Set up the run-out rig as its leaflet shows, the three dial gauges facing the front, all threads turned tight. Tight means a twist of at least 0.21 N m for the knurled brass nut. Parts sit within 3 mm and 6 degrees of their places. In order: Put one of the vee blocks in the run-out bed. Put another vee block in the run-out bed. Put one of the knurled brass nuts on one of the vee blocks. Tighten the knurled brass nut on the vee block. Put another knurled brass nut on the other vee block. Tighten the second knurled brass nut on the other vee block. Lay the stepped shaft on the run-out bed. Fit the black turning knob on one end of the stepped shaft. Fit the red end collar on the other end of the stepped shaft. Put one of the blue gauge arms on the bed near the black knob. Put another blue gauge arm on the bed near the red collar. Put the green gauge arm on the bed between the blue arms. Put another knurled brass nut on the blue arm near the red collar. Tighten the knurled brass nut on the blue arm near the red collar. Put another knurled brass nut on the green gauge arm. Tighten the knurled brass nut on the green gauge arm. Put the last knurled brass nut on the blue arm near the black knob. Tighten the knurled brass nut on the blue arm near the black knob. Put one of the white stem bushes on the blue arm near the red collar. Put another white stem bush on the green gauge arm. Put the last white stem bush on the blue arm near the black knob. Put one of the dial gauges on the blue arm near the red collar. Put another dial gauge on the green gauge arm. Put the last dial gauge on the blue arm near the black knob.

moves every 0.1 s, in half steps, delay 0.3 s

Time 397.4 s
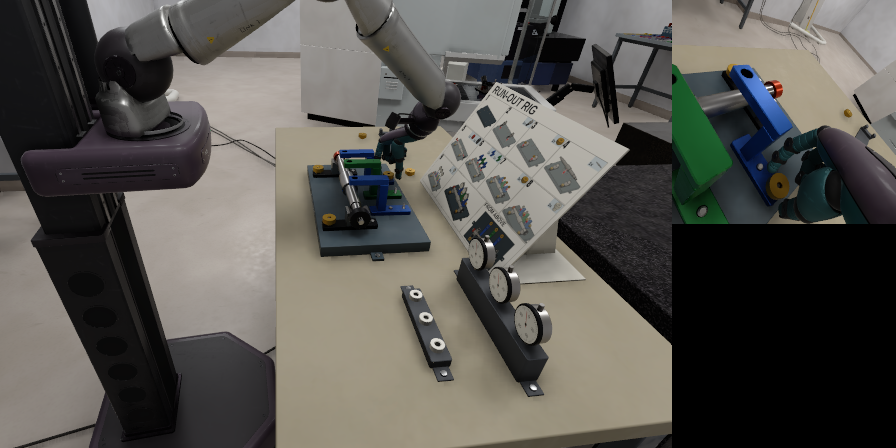C533 R537602469499600499446501584007t499531625i532562626m507544575r491540568l480539562e493494417

Rt515511498i493487495
Rt514512497i493486494
Rt514514495i492486493
Ri493485493
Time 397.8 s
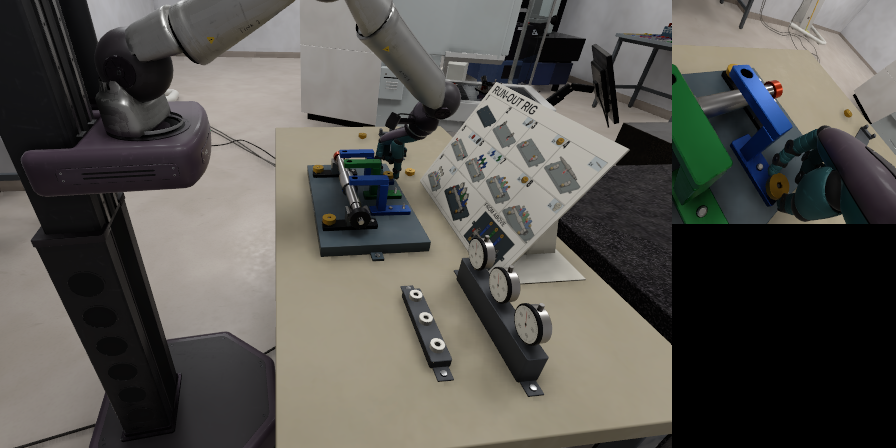C533 R537602469499600499446501584004t503533625i528560625m507544575r491540568l480539562e493494417

Rt513517494i494484493
Ri496483494
Rt510519493
Rt502500499i497501500
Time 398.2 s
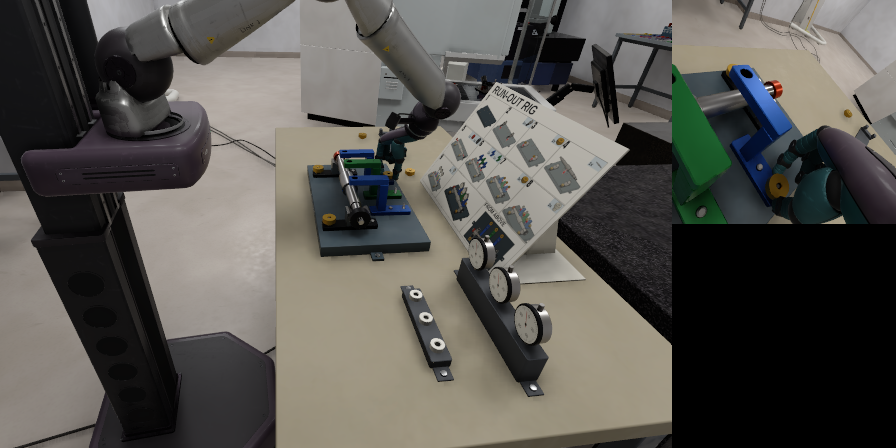C533 R537602469499600499446501584009t509529625i522563625m507544575r491540568l480539562e493494417

Rt500497499i499504500
Rt500496500i500505500
Rt497497500i503503500
Rt491500500i509500500
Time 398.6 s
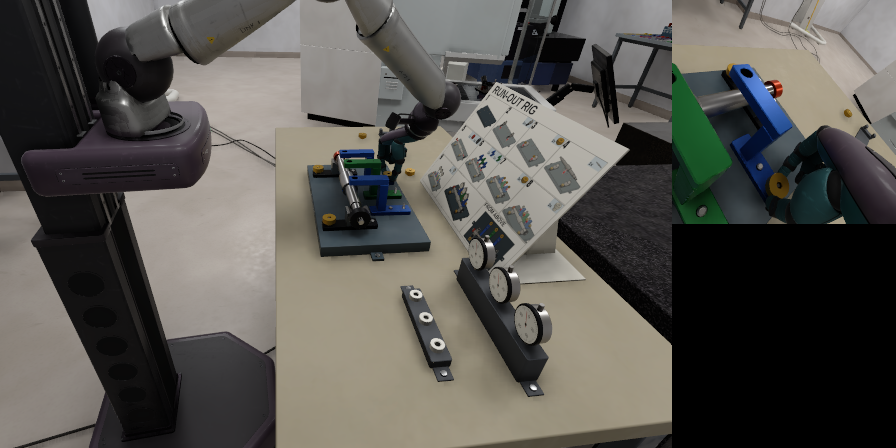C533 R537602469499600499446501584012t516527625i515565625m507544575r491540568l480539562e493494417

Rt485504500i513496500
Rt485508500i513493500
Rt492509500i507492500
Rt503512499i499489498
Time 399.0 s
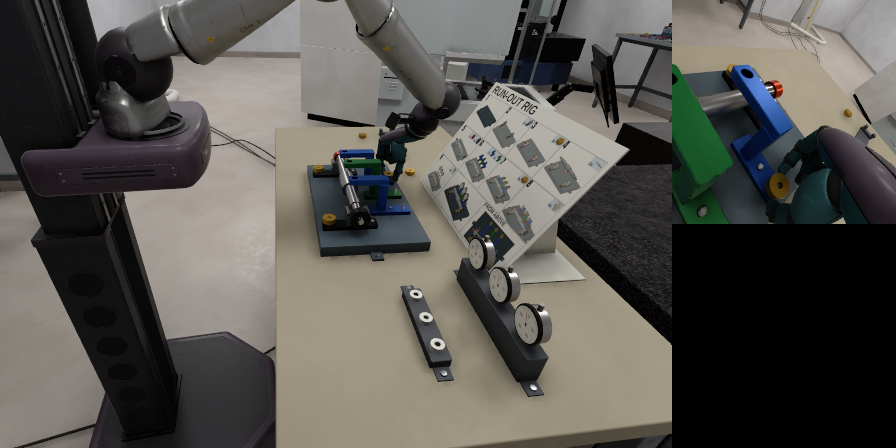C533 R537602469499600499446501584018t512524625i519569625m507544575r491540568l480539562e493494417

Rt512516498i493484495
Rt514516497i492483494
Rt515510499i493487495
Ri492487495
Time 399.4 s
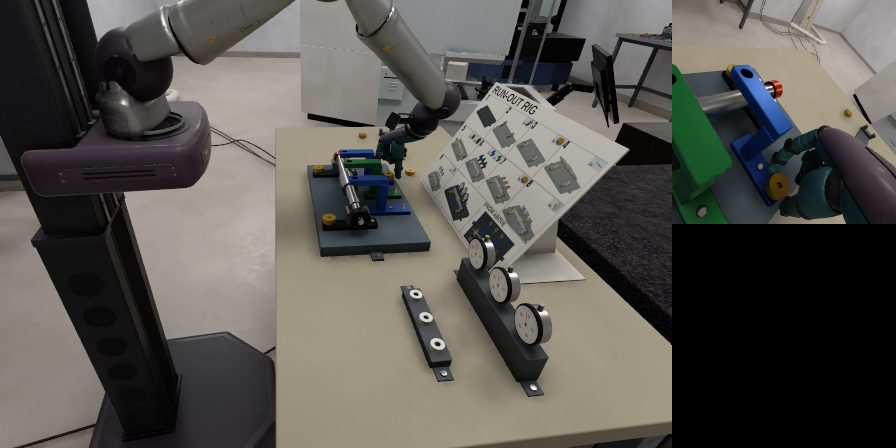C533 R537602469499600499446501584004t499533625i531560625m507544575r491540568l480539562e493494417

Rt515510498i492486494
Rt515513496i493486493
Rt514515495i493485493
Rt514516494
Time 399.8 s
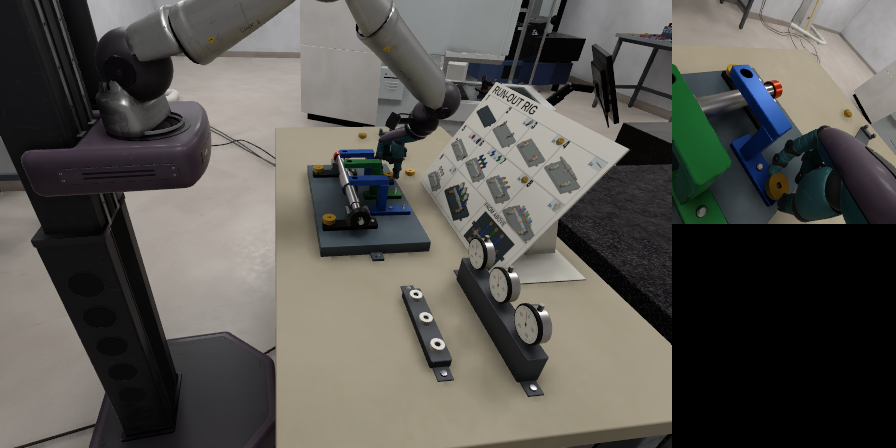C533 R537602469499600499446501584004t503533625i528560626m507544575r491540568l480539562e493494417

Ri495483494
Rt511519494
Ri499482494
Rt501498500i498502500
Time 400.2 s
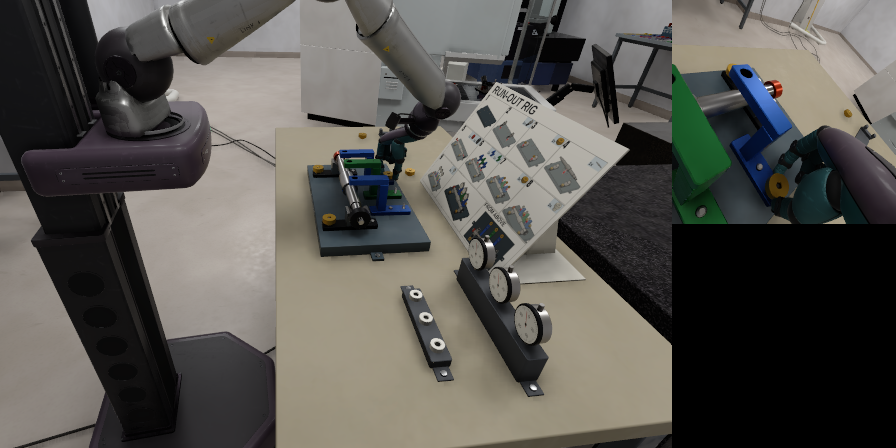C533 R537602469500600499446501584010t511529625i520564625m507544575r491540568l480539562e493494417

Rt500495500i499505500
Rt498495500i501505500
Rt493498500i506502500
Rt487503500i512498500
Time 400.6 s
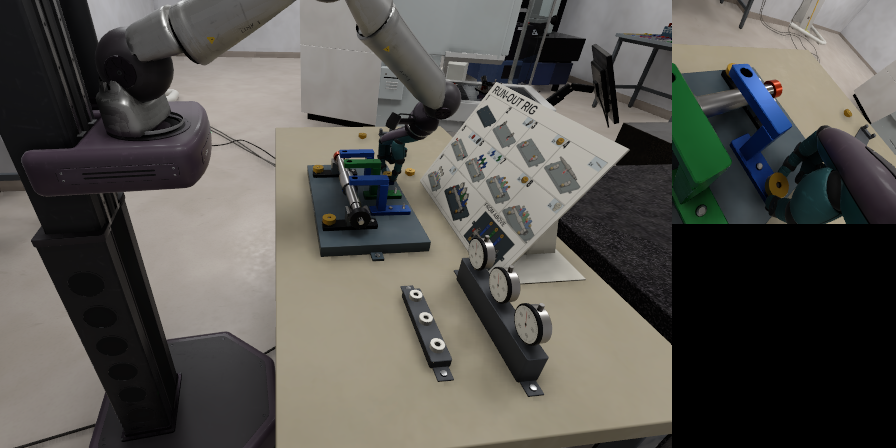C533 R537602469500600499446501584012t516528625i515565625m507544575r491540568l480539562e493494417

Rt485507500i515494500
Rt489509499i510492499
Rt499511499i502490499
Rt508515498i494486496
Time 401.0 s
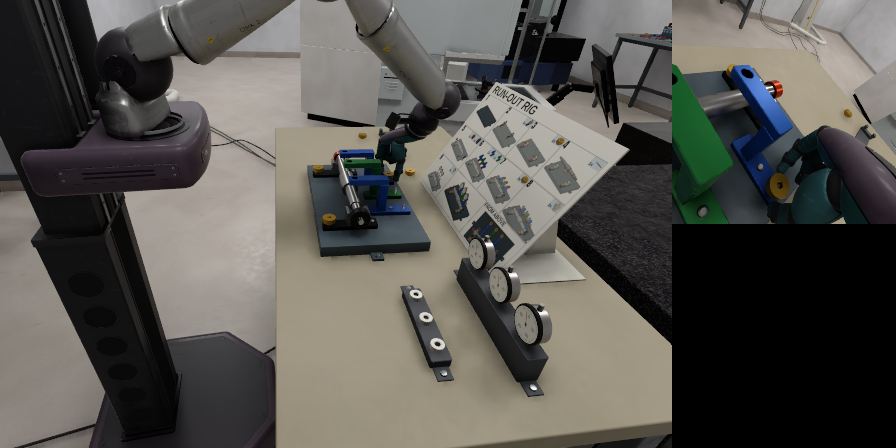C533 R537602469499600499446501584016t506525625i524568626m507544575r491540568l480539562e493494417

Rt513517498i491483495
Rt515510499i492486495
Ri493487495
Rt515511497
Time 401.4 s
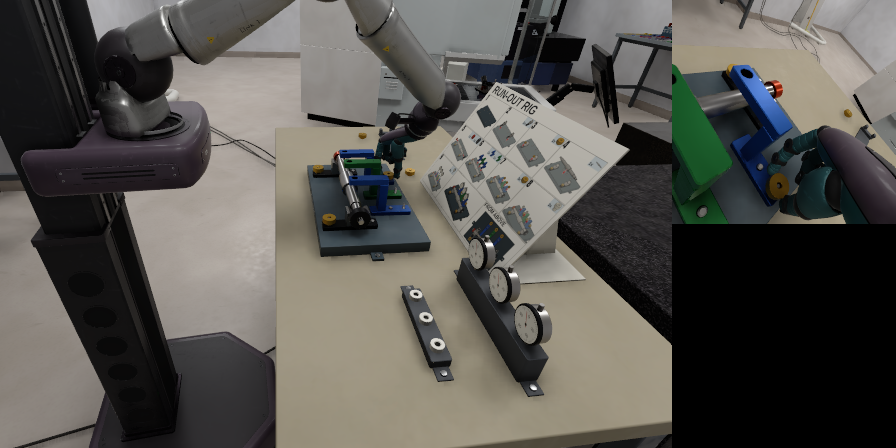C533 R537602469499600499446501584002t501535625i530559625m507544575r491540568l480539562e493494417

Rt514513496i494486494
Rt514515495i494485493
Rt513516495i493484493
Rt512517494
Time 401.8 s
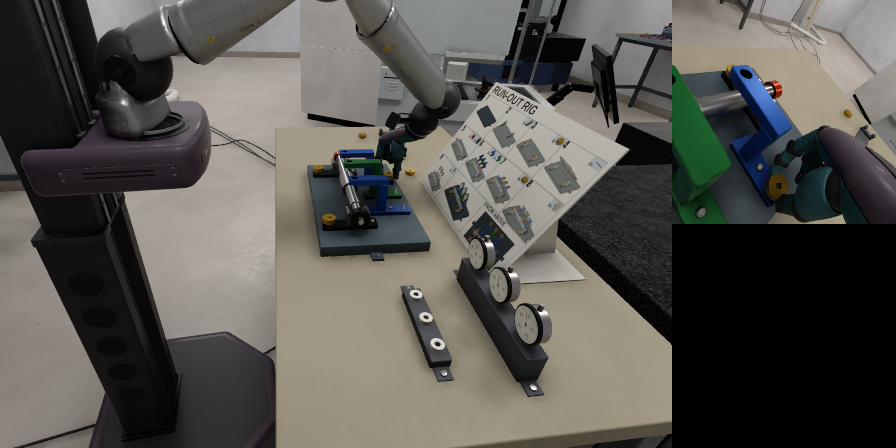C533 R537602469499600499446501584006t505532625i526561626m507544575r491540568l480539562e493494417

Rt511518494i496483494
R497500500
Rt502499500i497501500
Rt501496500i499504500
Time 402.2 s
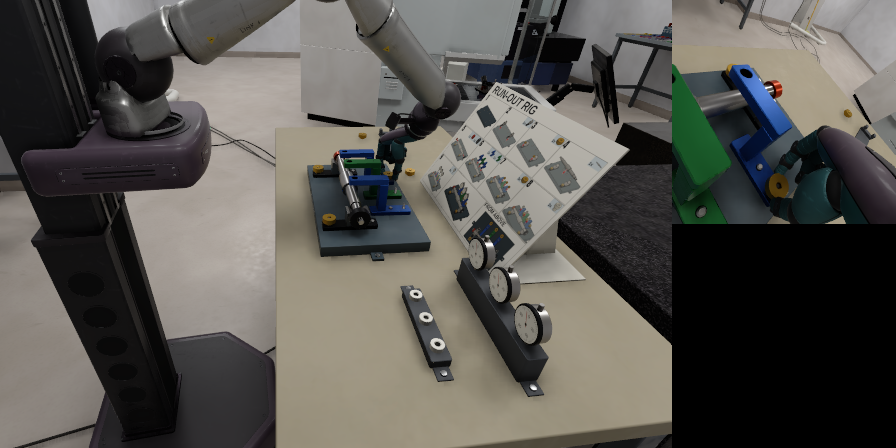C533 R537602469499600499446501584011t512528625i518564625m507544575r491540568l480539562e493494417

Rt500496500i500505500
Rt496497500i504503500
Rt490501500i510500500
Rt485505500i514495500
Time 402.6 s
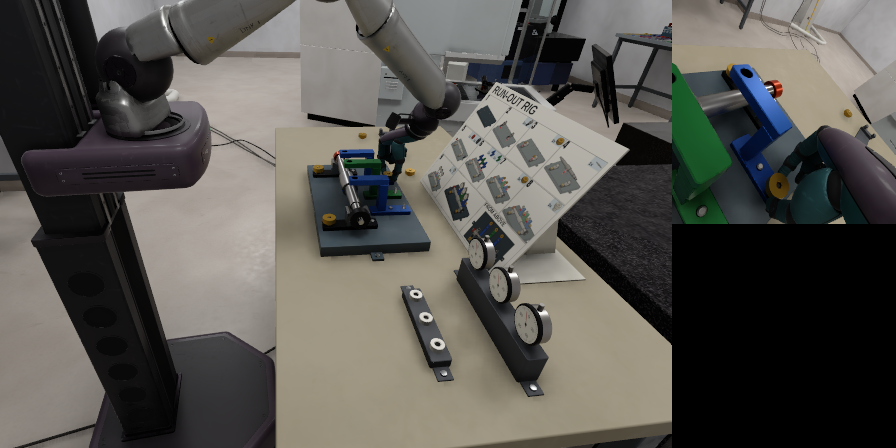C533 R537602469499600499446501584014t515526625i515566626m507544575r491540568l480539562e493494417

Rt486508499i513493499
Rt494509499i506491499
Rt505513499i497488498
Rt512516498i491483495
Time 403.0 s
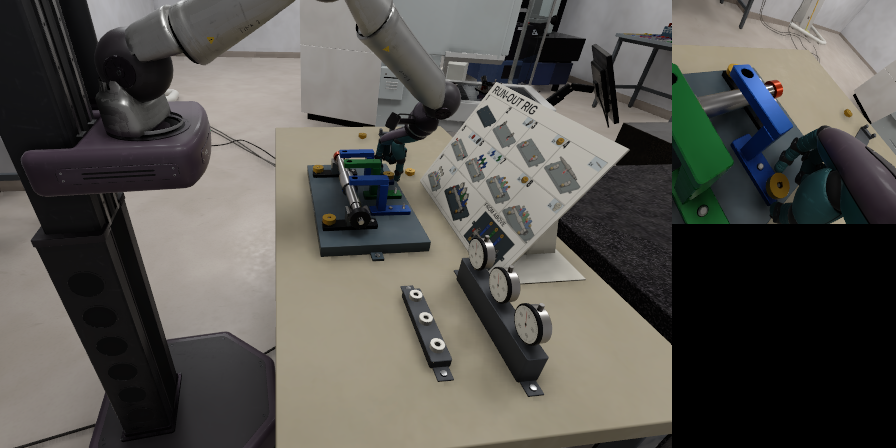C533 R537602469499600499446501584014t503526625i528566626m507544575r491540568l480539562e493494417

Rt516511499
Ri493487495
Rt515511498i493487495
Rt513513497
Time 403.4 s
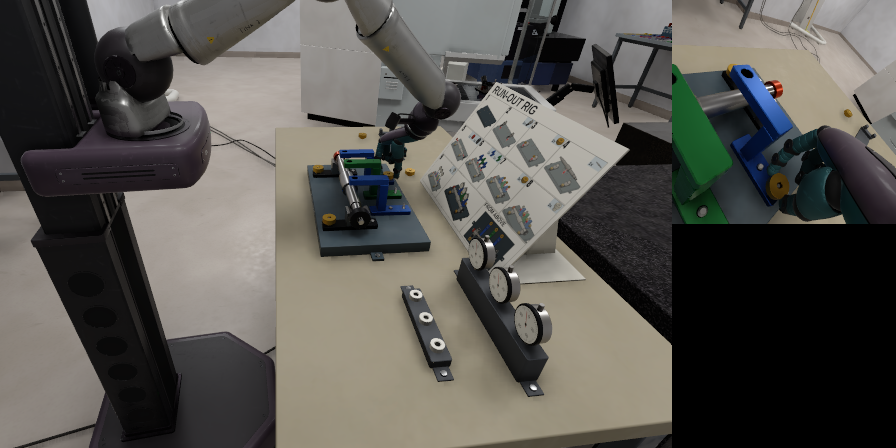C533 R537602469499600499446501584002t501535625i529559625m507544575r491540568l480539562e493494417

Rt513514496i493485494
Rt513515495i493485493
Rt513517494
Ri495483493
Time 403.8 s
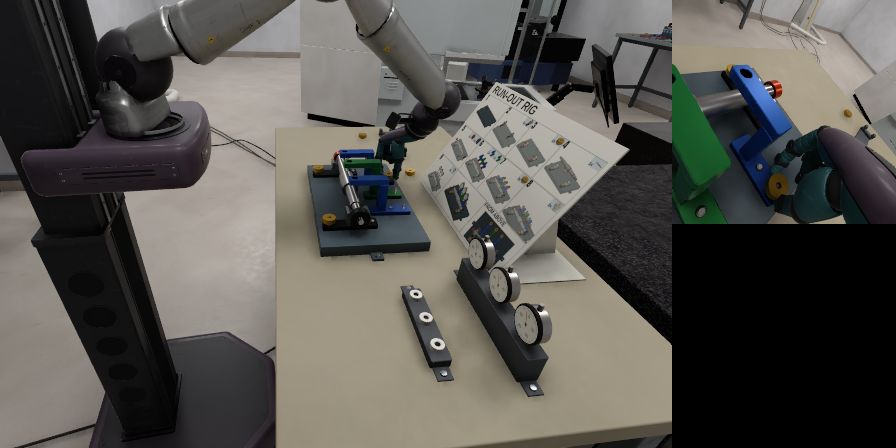C533 R537602469499600499446501584007t506531626i526561626m507544575r491540568l480539562e493494417

Rt510519494
Rt502500500i496500500
Rt501497499i499503500
Rt500495499i500505500
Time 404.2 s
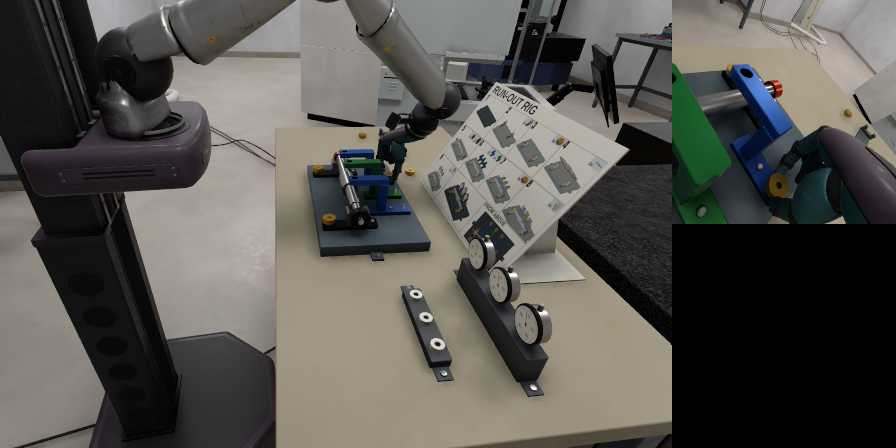C533 R537602469499600499446501584011t514528625i517564625m507544575r491540568l480539562e493494417

Rt498497499i502503499
Rt492499500i507501500
Rt486504500i512497500
Rt485507500i514493500
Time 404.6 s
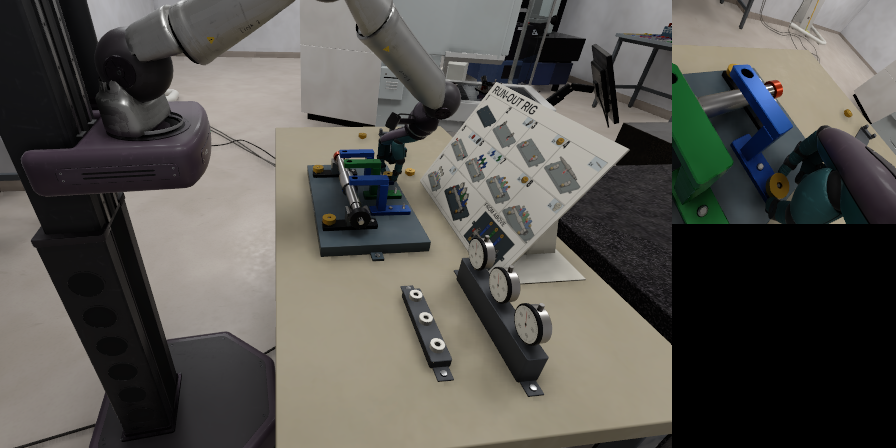C533 R537602469499600499446501584015t515525625i515567625m507544575r491540568l480539562e493494417

Rt490508500i509492500
Rt501511500i501489499
Rt510516499i493485496
Rt514517497i491483494
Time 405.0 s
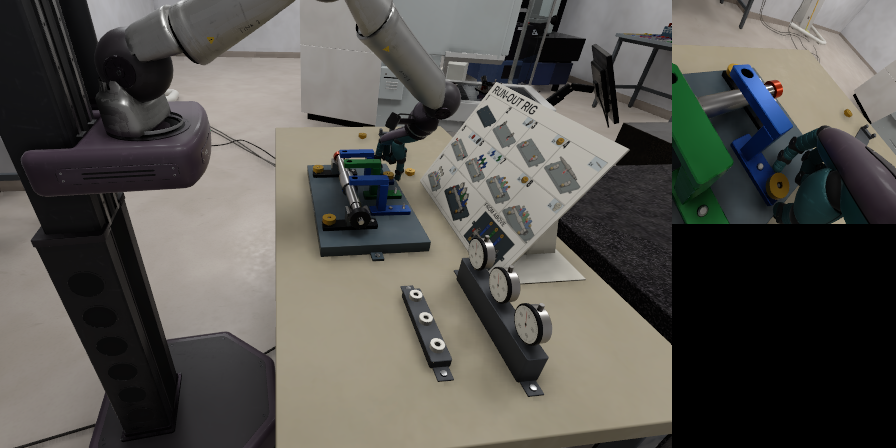C533 R537602469499600499446501584013t502527625i527566625m507544575r491540568l480539562e493494417

Rt515510499i492486495
Rt515510499i493486495
Rt515511498i493486494
Rt514513496i493485493
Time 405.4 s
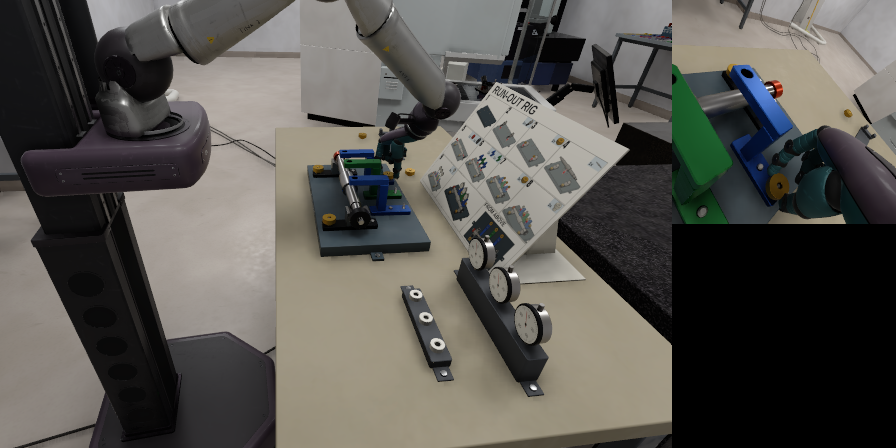C533 R537602469499600499446501584002t501535625i529560625m507544575r491540568l480539562e493494417

Rt513515495i493485493
Rt513516494i494484493
Rt512518494
Ri497482494
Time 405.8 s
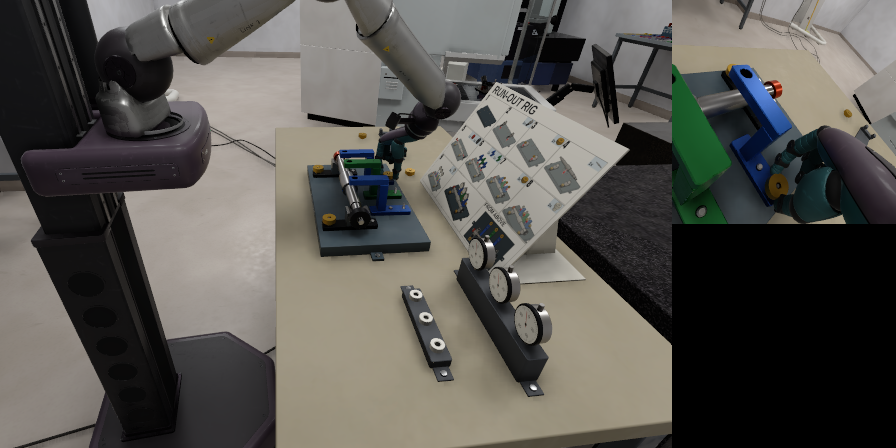C533 R537602469499600499446501584007t507531626i525562626m507544575r491540568l480539562e493494417

Rt509519494
Rt502499499i497502500
Rt500495499i499504500
R496500501t498495500i500505500
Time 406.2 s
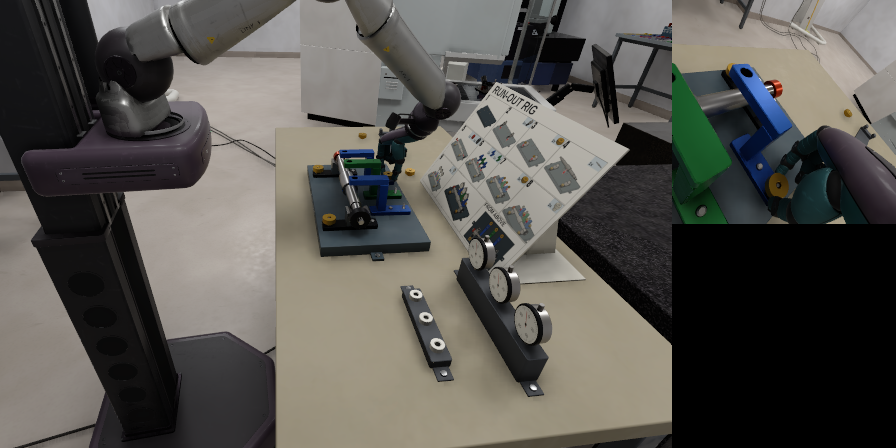C533 R537602469500600499446501584011t514528625i518564625m507544575r491540568l480539562e493494417

Rt494497500i505502500
Rt488501500i511499500
Rt485506500i515494500
Rt487508500i512493500
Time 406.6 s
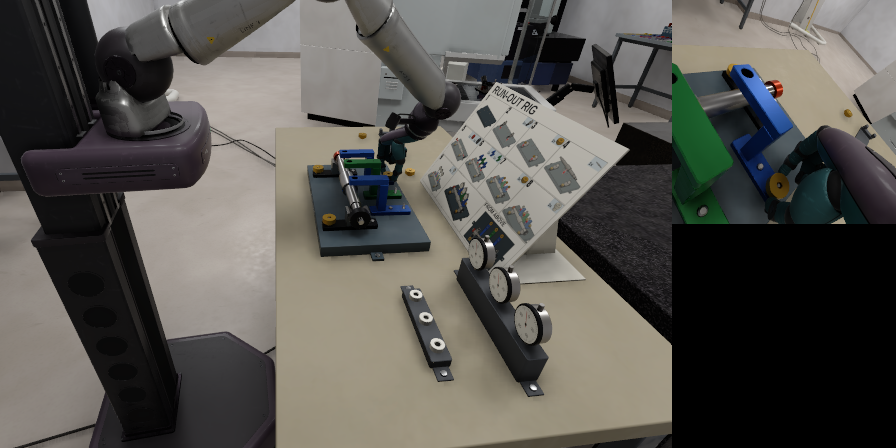C533 R537602469499600499446501584017t516525625i515568626m507544575r491540568l480539562e493494417

Rt496510500i504491499
Rt507515499i496487497
Rt513518497i491483494
Rt515511499i492486495
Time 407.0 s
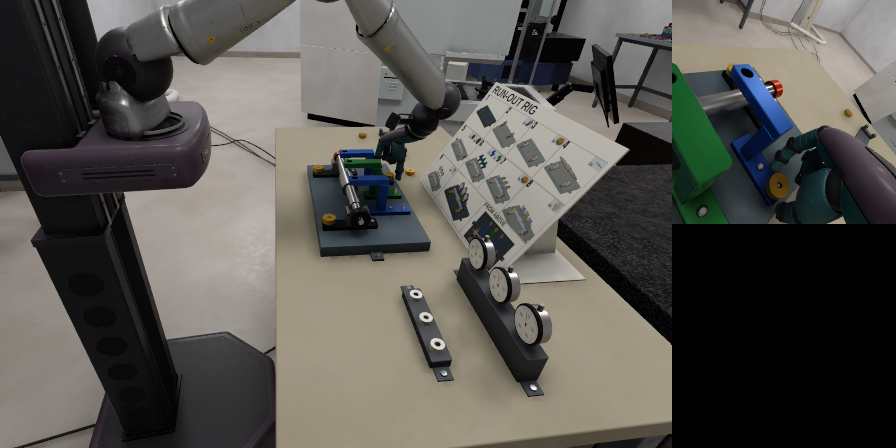C533 R537602469499600499446501584010t498529625i531563626m507544575r491540568l480539562e493494417

Rt515510499
Rt515510498i493486495
Rt514513497i493486494
Rt514514495i493485493
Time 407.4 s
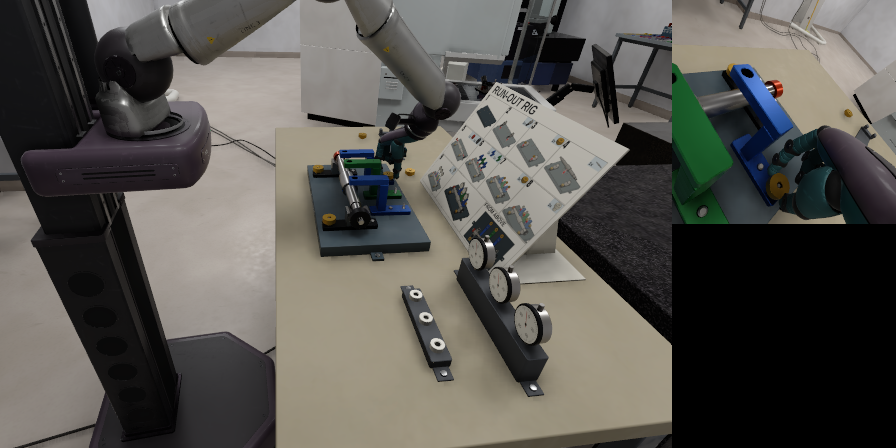C533 R537602469499600499446501584003t503534625i528560625m507544575r491540568l480539562e493494417

Ri493484493
Rt513517494
Ri496483494
Ri498483494
